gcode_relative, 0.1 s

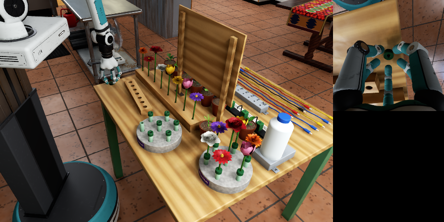R 252 401 829, 0 0 -100, 54 84 0, 40, tips 0 -28 146, 26 -8 147, 16 22 146, -17 23 147, -27 -8 146. Base. Camera 669 -820 1578, -6 79 -61, 100 8 1

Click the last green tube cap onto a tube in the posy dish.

G91 G1 X0.1 Y0.6 Z-4.3 A0.0 B0.0 C0.0 S40.0
